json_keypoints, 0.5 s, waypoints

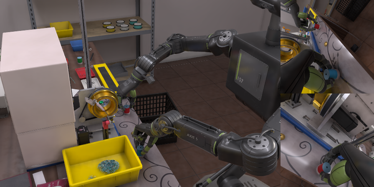R 492 -313 40, -2 -2 -100, 100 0 -2, 23, tips 15 27 124, 24 64 126, 6 66 125, -10 40 63, -21 39 57. L 525 -23 36, 42 -1 -91, 4 100 0, 22, tips 16 -27 124, 24 -64 125, 6 -65 125, -10 -40 62, -21 -40 56. Camera 826 804 811, -29 -81 -52, -94 34 0
{"right": {"points": [494.6, -310.3, 159.5, 471.1, -312.6, 40.0, 513.6, -312.6, 39.2], "thumb": [15.4, 27.3, 124.1], "index": [23.8, 63.7, 125.6], "middle": [6.0, 66.0, 125.2], "ring": [-9.8, 40.2, 63.0], "little": [-20.8, 39.2, 56.9]}, "left": {"points": [474.3, -21.6, 144.4, 525.7, -2.2, 35.7, 524.0, -44.6, 35.5], "thumb": [15.5, -27.4, 124.3], "index": [23.6, -64.4, 125.2], "middle": [5.8, -65.2, 125.2], "ring": [-10.2, -40.1, 62.3], "little": [-21.1, -39.7, 56.5]}}

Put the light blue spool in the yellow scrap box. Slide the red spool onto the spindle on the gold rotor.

{"right": {"points": [495.0, -309.7, 208.7, 479.2, -312.1, 89.0, 506.5, -312.0, 88.5], "thumb": [16.2, 36.4, 122.1], "index": [22.8, 57.6, 123.6], "middle": [6.0, 61.8, 123.6], "ring": [-9.7, 40.6, 57.7], "little": [-20.9, 39.8, 52.6]}, "left": {"points": [474.1, -21.3, 193.5, 525.3, -9.3, 84.7, 524.1, -36.9, 84.6], "thumb": [16.4, -40.2, 120.8], "index": [22.7, -57.9, 123.5], "middle": [5.7, -57.7, 122.9], "ring": [-10.1, -41.0, 57.8], "little": [-20.9, -40.0, 53.0]}}
